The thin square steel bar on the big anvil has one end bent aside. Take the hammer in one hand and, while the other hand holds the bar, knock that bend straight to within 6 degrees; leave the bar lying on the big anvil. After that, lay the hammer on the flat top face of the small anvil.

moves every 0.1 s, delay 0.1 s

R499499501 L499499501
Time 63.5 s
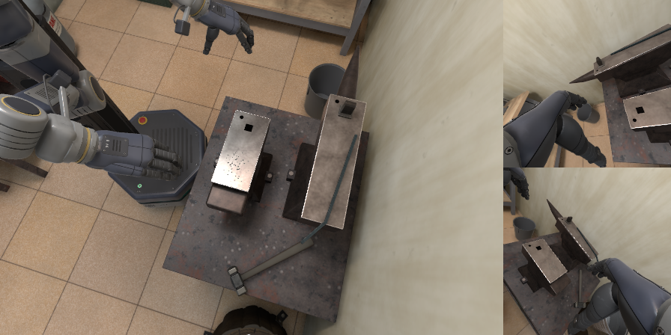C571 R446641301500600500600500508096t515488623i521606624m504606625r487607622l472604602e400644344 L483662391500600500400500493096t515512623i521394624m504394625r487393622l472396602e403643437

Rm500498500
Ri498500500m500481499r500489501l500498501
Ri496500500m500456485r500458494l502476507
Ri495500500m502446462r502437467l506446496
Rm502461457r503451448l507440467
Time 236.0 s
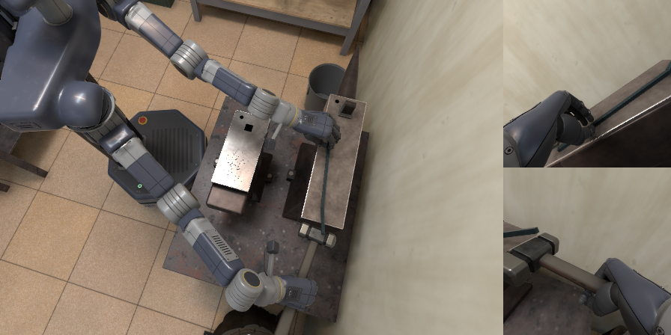C571 R536716244527593523592482465000t511545617i522525612m506541576r490539570l477538564e448699293 L555699337550586487417552521004t515462624i521444625m504443625r487443622l473441610e451685403

R491487480 L497507502
R492481482504500500500 L498510502
R495468489505500501500 L499512502t501506501
R498457498505501501500 L499514503t501508502
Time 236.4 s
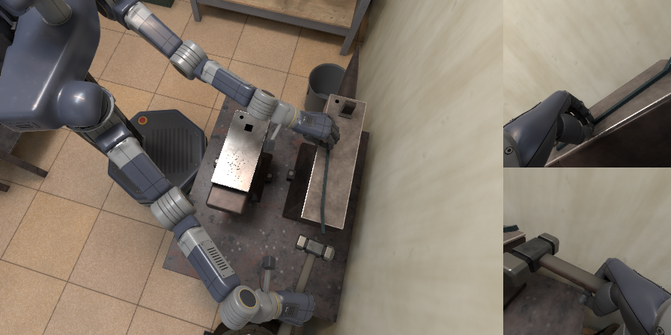C571 R533712235526593524592483465000t511545617i522525612m506541576r490539570l477538564e447691288 L555700337551585487418552521000t515458623i521444625m504443625r487443622l473441610e450686403

R500452506504501501500 Lt500511503
R502457511504500503500 Lt500512504
R505471519505500503500 Lt500514504m500501501
R506484526505500503500 Lt500515504i500500501
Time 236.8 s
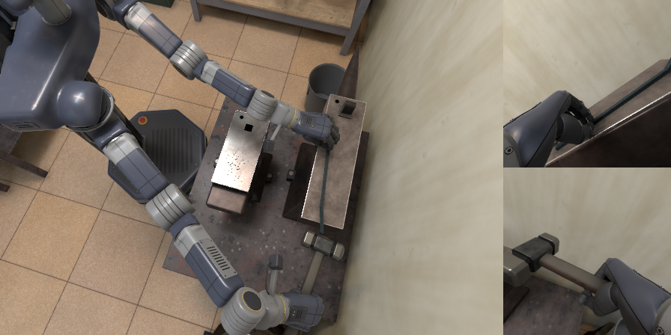C571 R534694237522594526592488464000t511545617i522525612m506541576r490539570l477538564e449677286 L555701337551585486418553521000t515457622i521444625m504443625r487443622l473441610e450687403

R506493524504500502500 Lt500516504
R504494517504500500500 Lt500517504
R500495508504500500500 L498513503t500518504
Lt500519504
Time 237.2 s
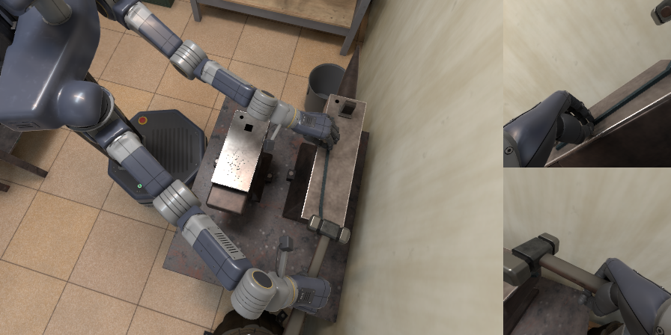C571 R537693246519594527593492464000t511545617i522525612m506541576r490539570l477538564e452679289 L555700337551585486418553521000t515457623i521444626m504444625r487443622l473441610e450686403

R498494501 Lt500520504
Lt500522504
Li500499499
Lt500523504
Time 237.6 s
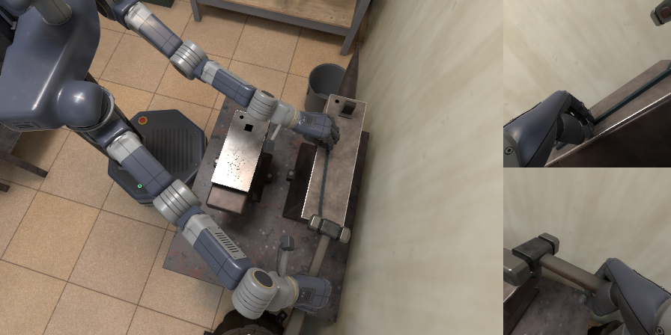C571 R537693246518595527593493464000t511545617i522525612m506541576r490539570l477538564e452679289 L555700337551585486418553521000t515458623i521444626m504444625r487443622l473441610e450687403

R498496501 Lt500524505
R499496501 Lt500525505
Lt500526505
Lt500527504
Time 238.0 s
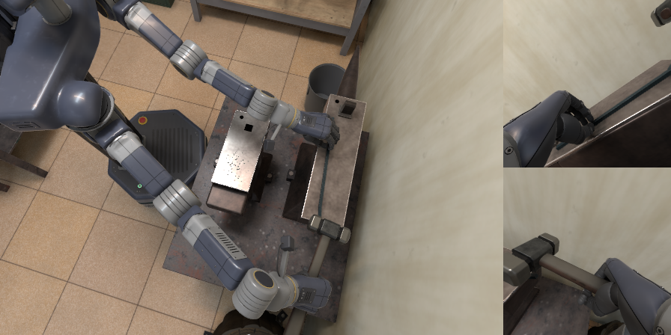C571 R537694246518595527593493464000t511545617i522525612m506541576r490539570l477538564e452679289 L555700337552585486418553521000t515458623i521443625m504444626r487443622l473441610e450686403

L498514503t499528504m501499500
Lt499529504
L497512503t499529504
L497508503t499530504m499500500
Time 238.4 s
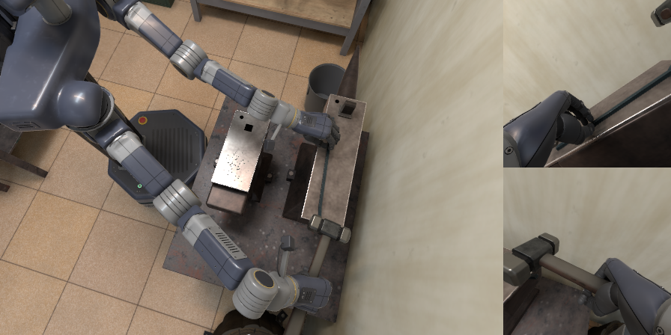C571 R538693246518595527593493464000t511545617i522525611m506541576r490539570l477538564e452678289 L555700337551585486418553521001t515459623i521443625m505443626r487443622l473441610e451686403

L496502503
L495497503
L496495504500500502500t499525502
L498496505498500503500t499519501
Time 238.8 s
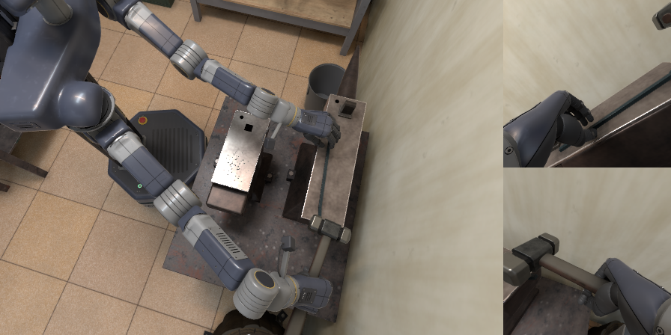C571 R538694246518595527593493464000t511545617i522525611m506541576r490539570l477538564e452678289 L555698337550585486417552521015t515473626i521443625m504443626r487443622l473441610e451686403

Rt500507498 L500498508495499505500t499511501
L501500511492499506500t499504500
L502501512491500507500t498498500
L503500512490500507500t499488499
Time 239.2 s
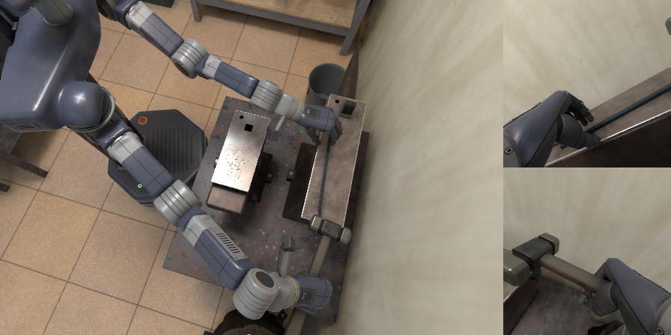C571 R538694246518595527593493464000t511545617i522525611m506541576r490539570l477538564e452679289 L556697339544587479413547516025t516483627i521443625m504443626r487443622l473441610e451685404

L503499512490499506500t499485498
L503499511491499506500t499482497
L504498510493500505500t499479496
R497495501 L504497509495500502500t499477495
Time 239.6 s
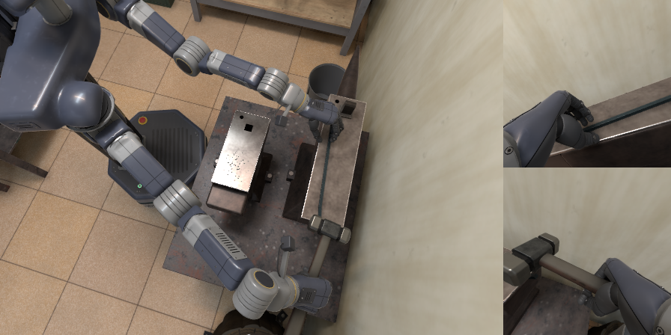C571 R537693246518595527593493464000t511545617i522524611m506541576r490539570l477538564e452678289 L556698342534588467408539510022t516480627i521443625m504443626r487443622l473441610e453686406

L503497507497499500500t499474494
L502497505t499471493
R498495502 Lt499469492
Lt499466491
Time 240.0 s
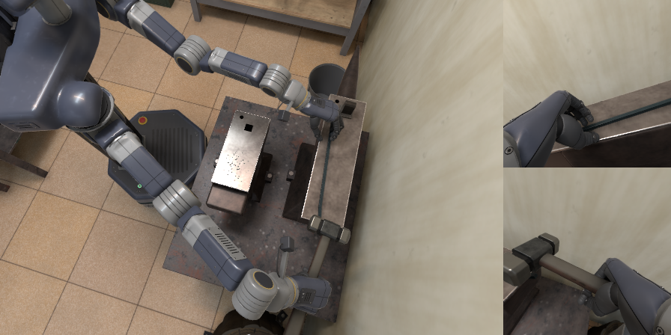C571 R537693246518595527593493464000t511545617i522524611m506541576r490539570l477538564e452678289 L556698343531588464407536508020t516478627i521443625m504443626r487443622l473441610e453685407

Lt499464489
L503494504t498463489
L503490505t498462488
L502486505t499461487
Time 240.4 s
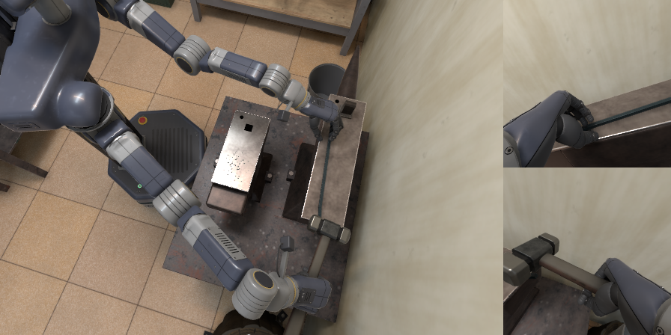C571 R537693246518595527593493464000t511545617i522524611m506541576r490539570l477538564e452678289 L556698343531588464407536508015t515473627i521443625m504443626r487443622l473441610e453686407

Rt500508497i502490492 L498488503t501494498
L495490501t502512504
R495493502 Lt502515505i500503500
Ri503488489
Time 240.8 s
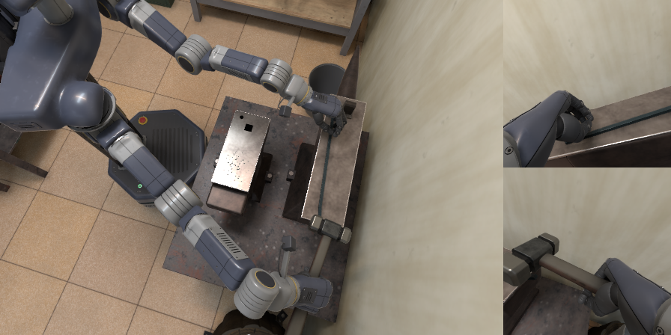C571 R538694246518595527593493464000t511545616i521526613m506541576r490539570l477538564e453679289 L557694344533587464408538508000t514454622i521442625m504443626r487443622l473441610e454685407

Lt500506502
R498495502
Rt501507498i503490492
L497498502
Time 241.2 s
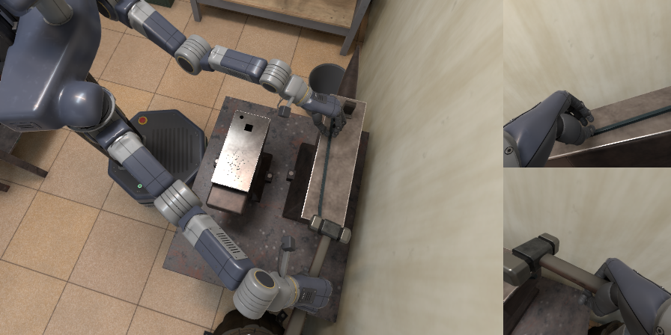C571 R538694246518595527593493464000t511545616i522524611m506541576r490539570l477538564e452679289 L557694344533587464408538508005t515463625i521443626m504443626r487443622l473441610e454685407

hold
Ri503488490
hold
hold
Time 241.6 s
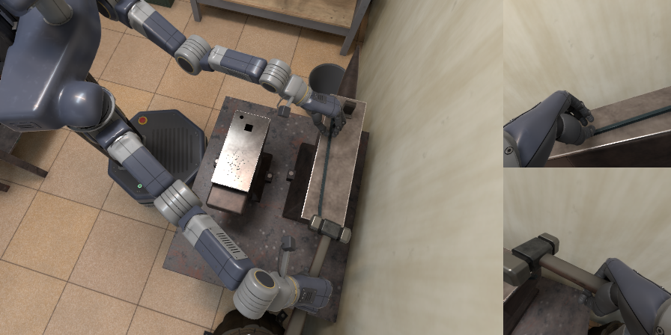C571 R538694246518595527593493464000t511545617i522526613m506541576r490539570l477538564e452679289 L557693344533587464408538508005t515463625i521443626m504443626r487443622l473441610e454685407

L499501501499499501500t500494500i500506500m500506500r500505500l500506500
L500503501
L501504500499499501500t500497499i500503499m500502499r500505500
Ri504487489 L501504500499498502500t501488496i499507497m501503498
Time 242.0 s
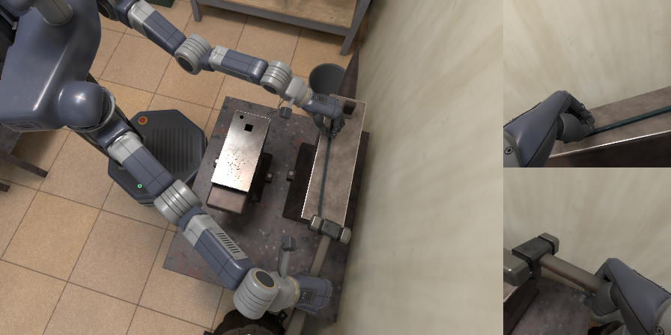C571 R538694246518595527593493464000t511545617i522526613m506541576r490539570l477538564e452679289 L558695344532588464407537506000t515459625i521448626m504448626r487447622l472446610e454684407

Lt503476490i498513495m501506497
L497499502t504473488i498515494m501508497
Lt503483493i499512495m500505498
Lt502494497i502507497m500502499
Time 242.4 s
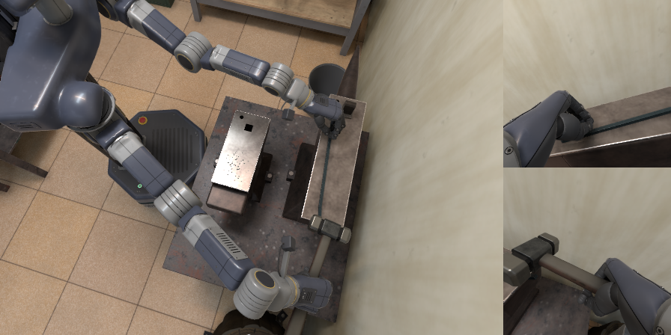C571 R538694246518595527593493464000t511545617i522526613m506541576r490539570l477538564e452679289 L558696343531588464406535505000t513454623i518447626m504449625r487449622l473447610e454682406

Lt502500499i503503499m499500500
Lt501500499
R497495502503500499500 L497499502500501499500
R496496502501499499500 L497499502501503499500
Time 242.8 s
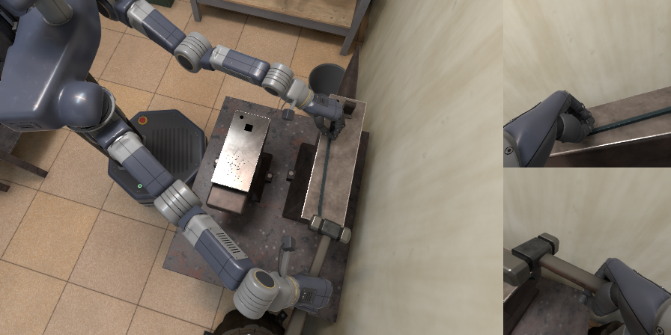C571 R538694246518595527593493464000t511545617i522526613m506541576r490539570l477538564e452679289 L558696343531588464407535505000t514457623i521447626m503449625r487449622l473447610e454682406

R495498502499498499500 L497500502501505499500m501500500
R494500502498497500500 L497501502502506498500
R494499502499497500500 L497502502502506498500
R495498502500498499500 L497502502501506498500
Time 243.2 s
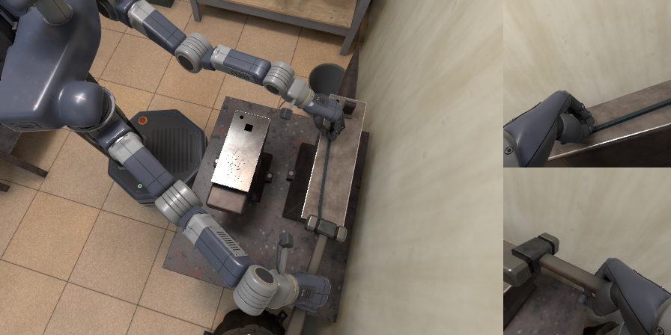C571 R537696246516596521594492467000t511545617i522526613m506541576r490539570l477538564e452681289 L558697343530588464408537513000t514457623i521448626m504449625r487449622l473447610e454683407

R496497501501499499500 L497504502501505498500
L497507502
R497494502 L497509502t501491497i500506498m500502499
R497494502 L497513502t503478490i499514494m500506497
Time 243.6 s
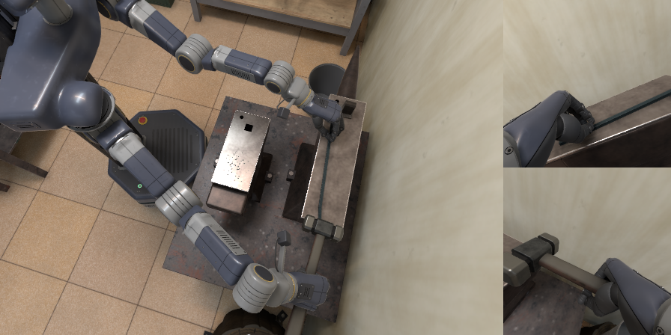C571 R536696246515597519595491469000t511545617i522525612m506541576r490539570l477538564e452683290 L558699343531588463410539519000t514457623i521447626m504449625r487449622l473447610e454685408

L497514502t505466481i498521490m501510495r500504500l500503500
L497514502t506467481l500504500
Lt506469482i497521490r500502500l500503500
Li498522489r501500500l500498500
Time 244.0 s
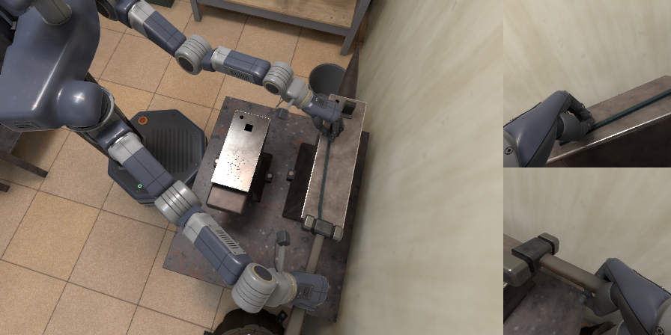C571 R536696246515597519595491469000t511545617i522525612m506541576r490539570l477538564e452683290 L558699343532587463411541519000t514451621i521448626m506448625r487450622l472450610e454686408

Lm499511494
L497511502
L497506501t506473484i498521490m500510494
L497499501t505481490i499515493m501507496
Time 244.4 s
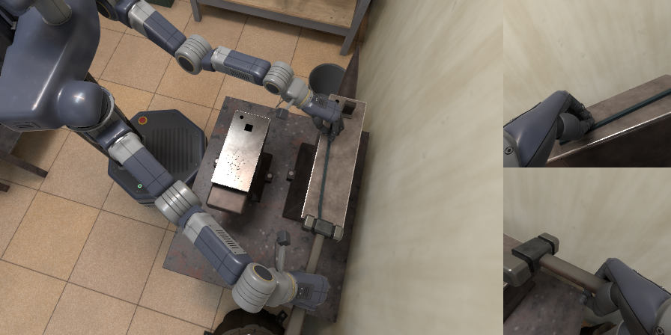C571 R536696246515597519595491469000t511545617i522525612m506541576r490539570l477538564e452683290 L558699343532588464410540519000t513449621i521449626m503449625r488449621l472448610e454686408

L497492502500501502500t504488494i500511496m501505498
L497489502500504500500t502496498i498504499m501504499
L496491503500507497500t500507502i497496502m501501500
L494497503501511495500t499509503i498497501m501500500
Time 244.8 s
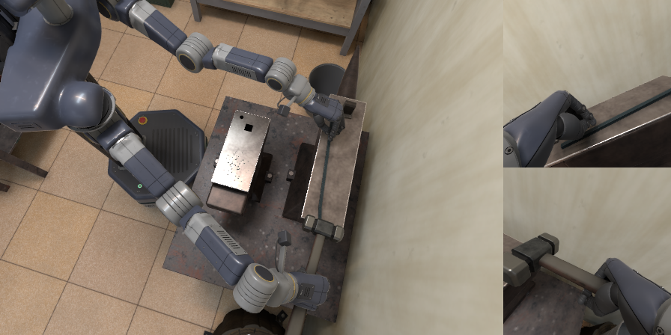C571 R536697246515597519595491469000t511545617i522525612m506541576r490539570l477538564e452683290 L558696343529588463411539523000t514446620i523452625m503450625r488449622l472447610e455684408

L494500503503515494500t499509502i500499500
L495500503503516494500t499508502
L495500503502516494500i501498501
L494500502502515494500t498508501
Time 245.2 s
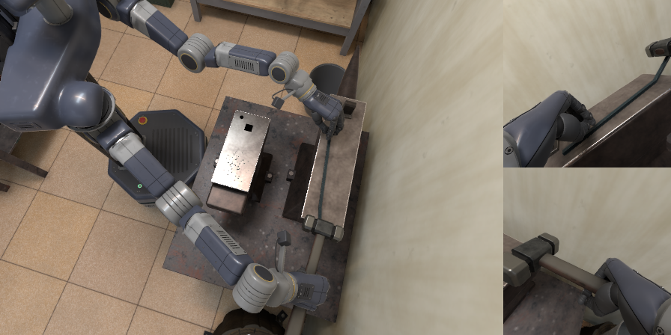C571 R536697246515597519595491469000t511545617i522525612m506541576r490539570l477538564e452683290 L556697343528587460422545543000t514448619i523452625m504450625r488449622l472447610e455687410

L495499502502512495500i501497501m500499500
L496500503502509496500t497508501i501497501
L496504502501506498500i502496501
L497507502500503499500m500498501
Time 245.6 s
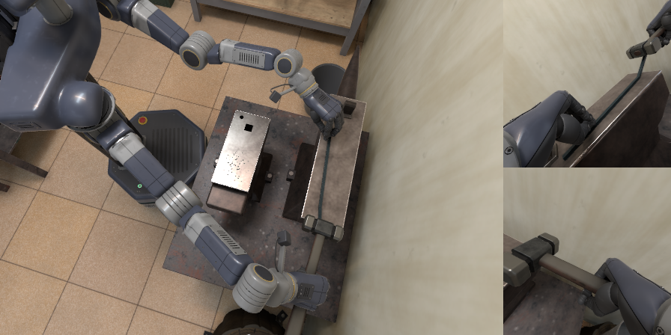C571 R536696246515597519595491469000t511545617i522525612m506541576r490539570l477538564e452683290 L555698344527587458433548557000t514450618i523453625m504451624r488449622l472447610e456686412

L497509502t496507502
L497510502t496507501i502494502
L497514502i503494502
L497515502
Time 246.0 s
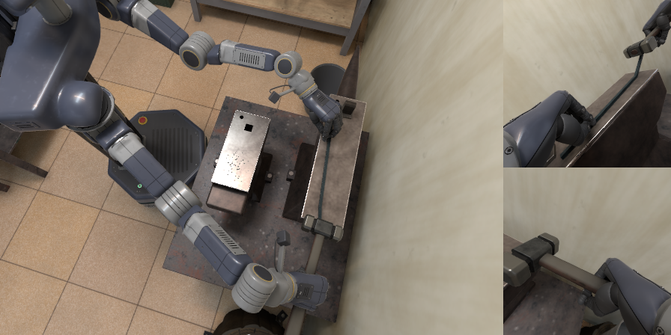C571 R536696246515597519595491469000t511545617i522525612m506541576r490539570l477538564e452683290 L555699344528586457435550557000t514450617i524453625m504450623r488449622l472447610e456687412

Lr499504500l500504500
L498515501
hold
Li499500500r501502499
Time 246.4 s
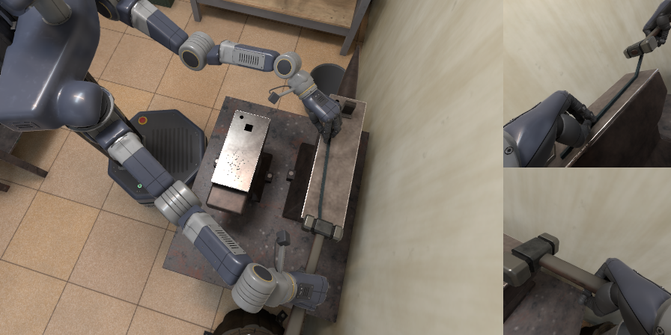C571 R536696246515597519595491469000t511545617i522525612m506541576r490539570l477538564e452683290 L555699343529585457436551557000t515452617i527447626m504450623r487452622l472451610e456688412

R498495501504500500500 Lt495505502
R498494501504500501500 L497515502502500501500
R498494501504500501500 L497515501504500500500r500501499
R498494501 L497515501505500500500
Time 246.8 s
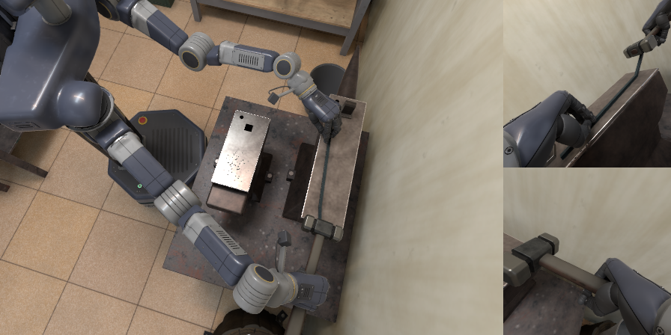C571 R536696246513597519595493469000t511545617i522525612m506541576r490539570l477538564e452681290 L555699343530585458436551558000t515452617i526447627m504450623r488452622l472451610e456688412

R498498501504500500500 L497515501505500499500i500501499
R498502501 L497515501504500500500m500499502
R498505501 L497515502503501501500i500501500
R499508502
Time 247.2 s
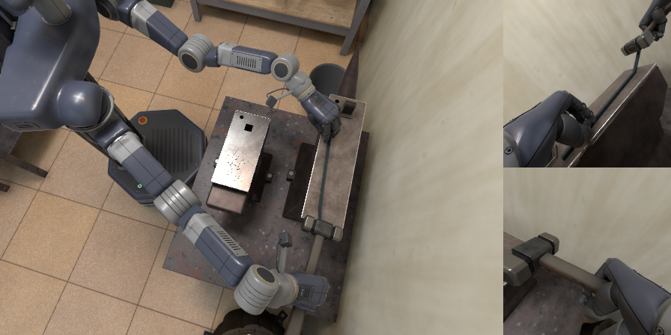C571 R536698246513597520595494469000t511545617i522524611m506541576r490539570l477538564e452681289 L555700343534586462438551560000t515452617i526448626m504450623r487453621l472451610e455689412

R499511502 Li499501500
R499512502
R499512501 Lt495504502
Li499501500
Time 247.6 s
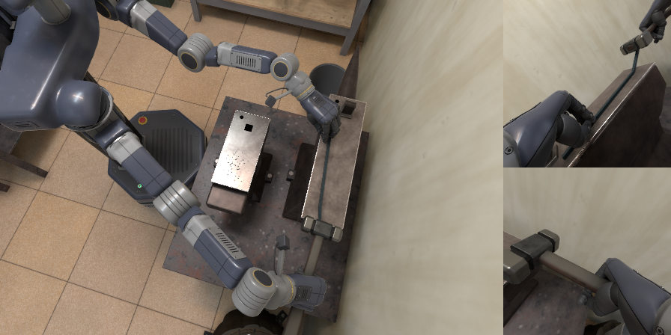C571 R535700246515596523595493469000t511545617i522524611m506542575r490539570l477538565e452682289 L555700344534586462439551561000t514453618i525448626m504449624r487453621l472451610e455689412

hold
Rt500507498i503490492 Li499501499
Li499502500
R500503501 L499516500
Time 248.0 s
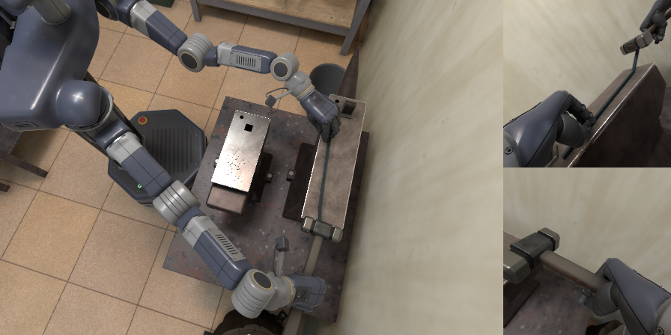C571 R535701246515596525595493469000t511545617i522525613m506542575r490540570l477538565e452683289 L555700344534586462439551561000t513454618i524449626m504449624r487453621l472451610e455689412

R500498501i504486488 L499518500502500503500i499501500
R500488502 L499520501502500504500
R500476502 L499523501
R498462503503500499500 L498525501502500504500
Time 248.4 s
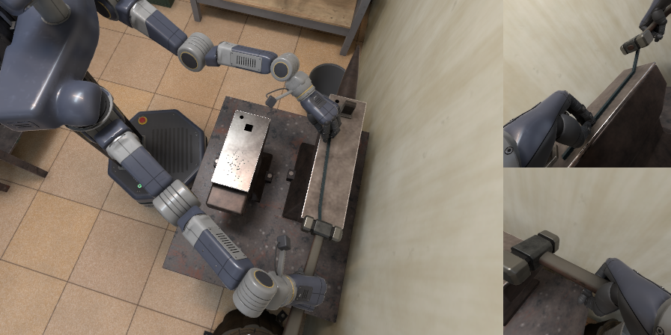C571 R535699246512597523595495469000t510545617i521526613m506542575r490539570l477538565e452681289 L555700343534586462438550560000t513455619i523449626m504449623r487453621l472451610e456688412

R495449507509501496500 L498527501502500505500t497502500i499502499
R490444510515502494500 L497528501m499499503
R488443513520503493500 Lt497502500
R487443513523503493500 L498528501r501500500
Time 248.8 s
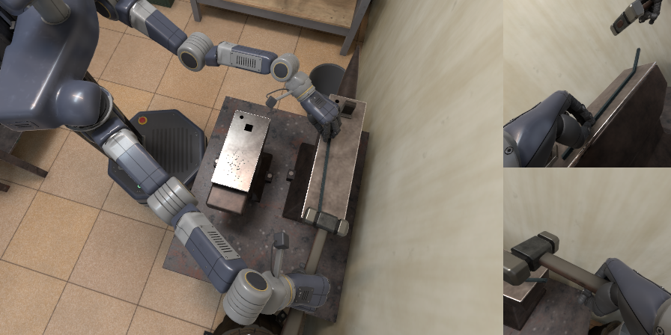C571 R533679249518593534594494466000t510545617i522526613m506541575r490539570l477538564e452671288 L555700343534586463438550560000t512455618i523450625m504449623r487452621l472451610e456688412

R487444514523502493500
R489452512521502494500 Lt498502501
R494471508514501496500 Lr500499500
Li499502500
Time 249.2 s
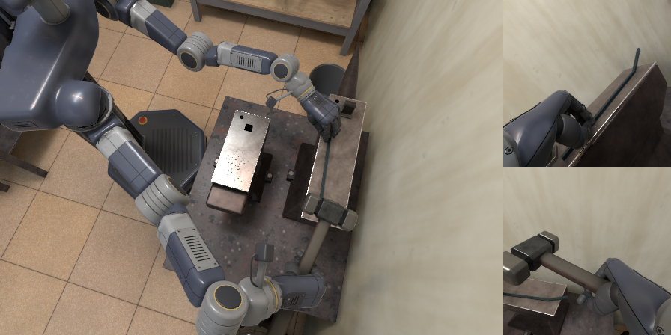C571 R528657255527578556592496461000t510545617i522525612m506541575r490539570l477538565e450660286 L555700343534586463438550560000t512455618i523450625m503449623r488452621l472451610e456688412

R500499501 L498528501m500499503
hold
Lt498502500m499498504
hold
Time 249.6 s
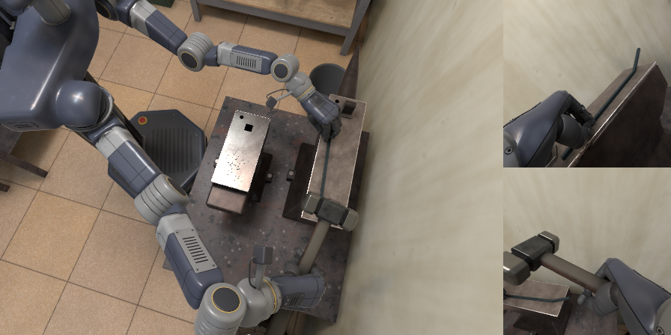C571 R528657255527577558592497462000t510544617i522525612m506542575r490539570l477538564e449659286 L555700343534586463438550560000t512455618i522451625m504449622r488451621l472451610e456688412

Lt499502500
hold
R501498501
hold
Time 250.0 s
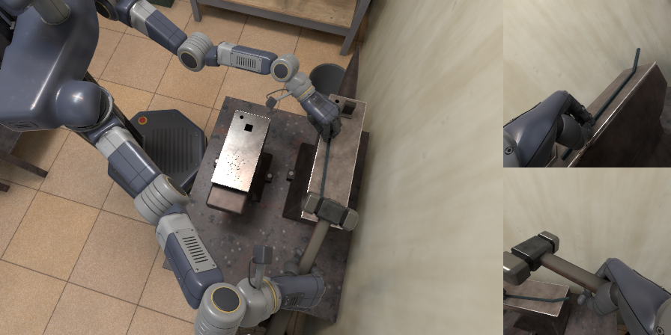C571 R528657255527577557592496462000t510544617i522525612m506542575r490539570l477538564e449659286 L555700343534586463438550560000t512456618i522451625m503449622r488451621l472451610e456688412

hold
hold
Ri503489490
hold
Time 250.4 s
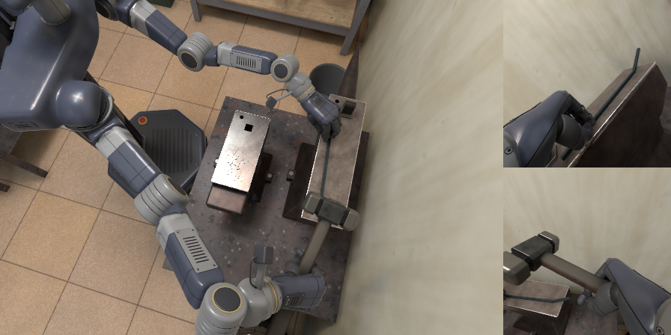C571 R529657255527577557592496462000t511544617i522524612m506542575r490539570l477538564e450659286 L555700343534586463438550560000t512456618i522451625m503449622r488451621l472451610e456688412

hold
hold
hold
hold
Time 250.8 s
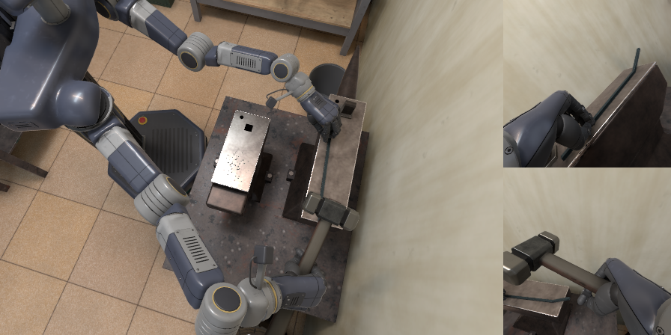C571 R529657255527577557592496462000t511544617i522524611m506542575r490539570l477538564e450659286 L555700343534586463438550560000t512456618i522451625m503449622r488451621l472451610e456688412

hold
hold
hold
Rt501508498i503490492
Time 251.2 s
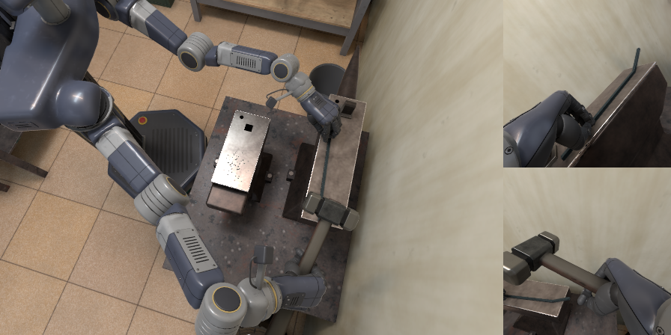C571 R529657255527577557592496462000t511544617i522524611m506542575r490539570l477538564e450659286 L555700343534586463438550560000t512456618i522451625m503449622r488451621l472451610e456688412

hold
hold
Rt501509497i503487489 Lt499501501
hold
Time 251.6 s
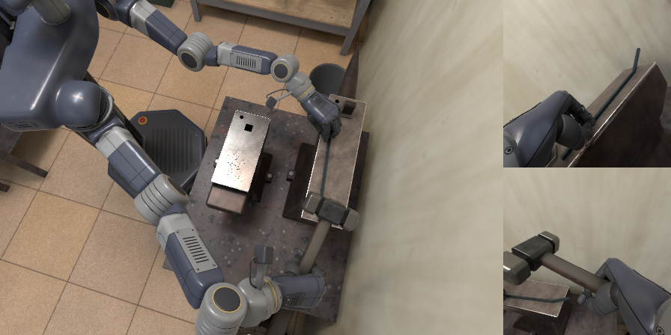C571 R529657255527577557592496462000t510544617i522526613m506542575r490539570l477538564e450659286 L555700343534586463438550560000t512456618i522451625m503449622r488451621l472451610e456688412

hold
R492491508509502497500e499514496
R489496510511503497500e499527496
R509551489493502503500
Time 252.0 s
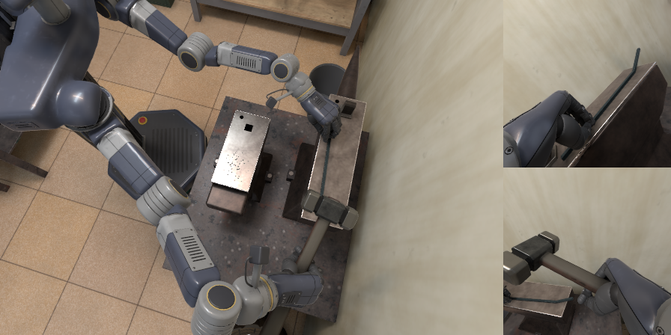C571 R527655258530573561591497460000t510545617i522526613m506541575r490539570l477538564e450662286 L555700343534586463438550560000t512456618i522451625m503449622r488451621l472451610e456688412

R530611469472501511500
R524626474467500515500
R505601491471500512500 Lm500500503
R494583501473500509500t507510496i502490491
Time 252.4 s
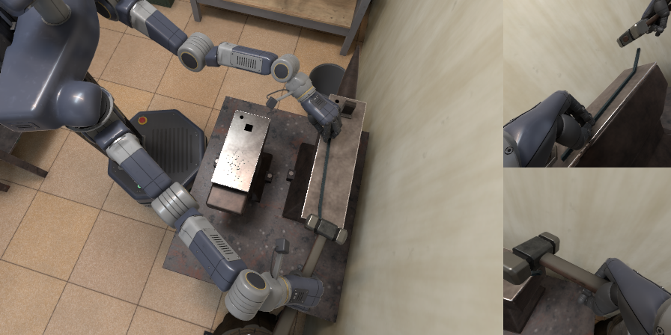C571 R534699247516595528592496460000t510545617i521526613m506542576r490539570l477538564e451682288 L555700343534586463438550560000t512458619i522451625m503450621r488451621l472451610e456688412

R494559503482499507500i502491493
R502497502503499500500t506506498i502492494m500500497r500500497
R505444502518498496500t505506498m500500497r500500496l501501491 Lt500497499i500503499m500502502
R505414502524499492500i503489491m500500497r500500497l501501495 L498528500m500502502
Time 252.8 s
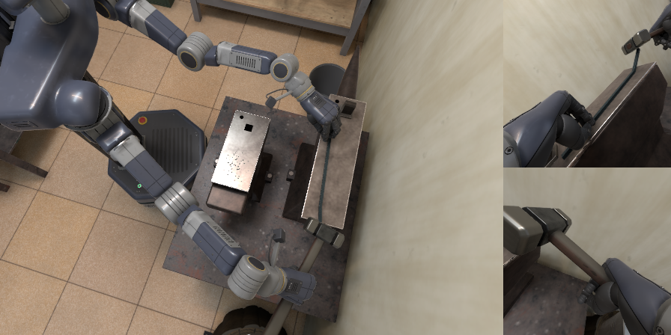C571 R533707247516596522591494460000t512549616i521526614m507541570r490539566l479539563e449697292 L555700343534586463438551560000t511457619i522452625m503448623r488451621l472451610e456688412

R490381518533500487500m500500497 Lt500500501i500501500m500501503
R468356536540500483500r500500497l501501496
R469395531529499487500i502490491 L496528503t500499500
R486459512513499495500 L497528502m500500503
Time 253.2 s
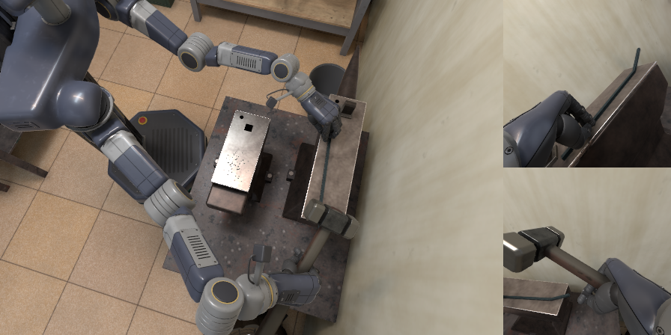C571 R526657258531572561591497458000t512548616i522526613m506541571r490539567l478538563e451670287 L555700343534586463438550560000t511458620i522453625m503448623r488451621l472451610e456688412

R501499501505499500500i502492493
Rt505507497i501494496
R501497500501500499500 L497528501m500501502
R503498498492502496500i502492494
